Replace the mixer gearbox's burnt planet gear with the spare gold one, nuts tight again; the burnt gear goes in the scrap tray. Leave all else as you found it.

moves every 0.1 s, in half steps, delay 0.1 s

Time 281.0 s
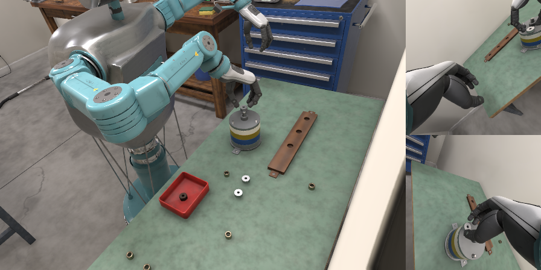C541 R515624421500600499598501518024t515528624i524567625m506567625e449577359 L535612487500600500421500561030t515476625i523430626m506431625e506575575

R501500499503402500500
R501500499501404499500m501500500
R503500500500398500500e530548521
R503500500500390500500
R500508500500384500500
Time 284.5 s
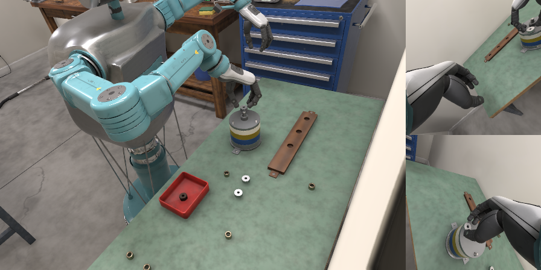C541 R515625421499600499600501509024t515527624i524566626m507567625e451578360 L535612487500600500421500561030t515476625i523430626m506431625e506574575

R501500499503400500500
R503500497501402499500
R501500499501402499500
R503500500500398500500
R501502501500392500500
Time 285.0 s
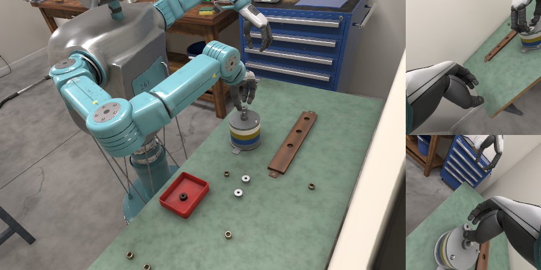C541 R515624421500600500555500584026t515526624i524567625m507567625e447585356 L535612488500600500421500561030t515476625i523430626m506431625e506574575

R501510501500386500500
R500520500501390499500t500503500i499499501m500497500
R499520501500428500500t500505500i499496501m500495500
R500514500500472500500t500505500m500495500
R500508500t500504500i500494500m500495500
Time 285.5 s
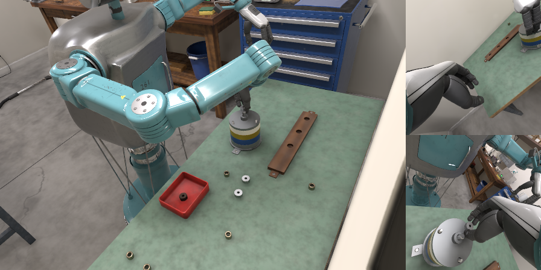C541 R515628421500600501476499597020t515530624i524565626m507564625e461591371 L535612488500600500421500561030t515476625i523430626m506431625e506574575

R500504500t500499500i500493500m500499500
Rt500500499i500497500m500499500
Rt501506499i500498499m500497499
Rt501512497i499496498m499495498
R500502497499526499500t501512497i499495498m499494498
R500502497497572500500t501509498m500495498
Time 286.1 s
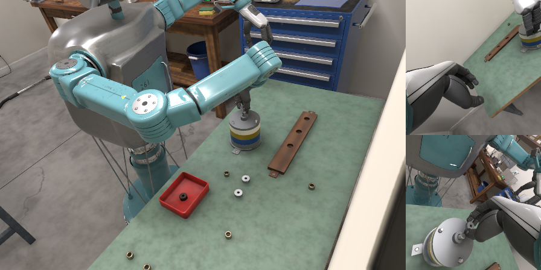C541 R515628421500600501476499597016t515531624i524561626m506562626e461591371 L535612488500600500421500561030t515476625i523430626m506431625e506574575

R499500499500602500500e436492430
R499500499500608500500t501510497i499494498m500495498
R499500499501606499500t501512496i499493497m500493497
R500500500501600499500
R500500500501598499500
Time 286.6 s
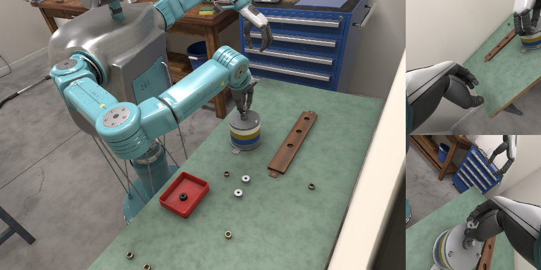C541 R515628421500600499554501584015t515532624i524561626m507562625e448588357 L535612488500600500421500561030t515476625i523430626m506431625e506575575

R500500500501598499500t502511497i498493498m499493497
R500500500501598499500
R500500500501602501500
R500500500501610501500
R500500500500618500500
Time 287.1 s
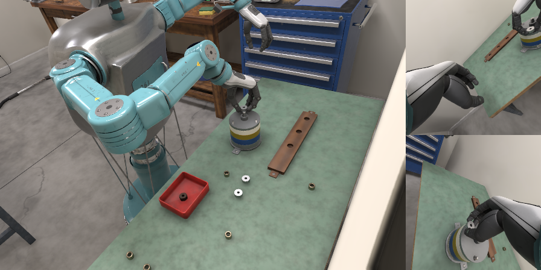C541 R515628422500600500599500511015t515532624i524562625m506562625e449583358 L535612488500600500421500561030t515476625i523430626m506431625e506575575

R501500501499620499500
R500500500499602499500t501507498i499496499m500496499e560474577
R500498500499558499500t500502500i500499500m500499500e530462545
R499492499500502500500t501500500i500501500m500501500e496460502
R499486499501440501500t501499500i500502500m500502500e463476457
